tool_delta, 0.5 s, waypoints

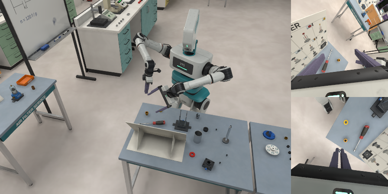R -25 1120 1364, -14 99 -2, 18 0 -98, 9. L 31 1042 1139, -64 71 27, -40 -62 67, 128. Base. Camera 1348, -2 65 76, 100 3 0

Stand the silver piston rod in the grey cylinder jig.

R500500500500500500491 L433411474536463538500 B500500500
